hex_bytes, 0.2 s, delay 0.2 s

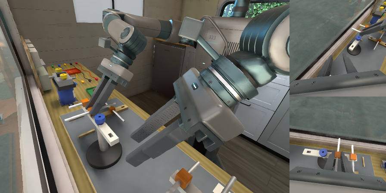R -159 269 378, -49 78 -40, -63 0 77, 23. L -5 213 184, -64 77 5, 7 0 100, 43. Base. Camera 436, 2 49 87, 100 -5 0

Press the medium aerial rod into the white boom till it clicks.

85E8007917F98337FCFFB8017F9809800800800AAA800800800
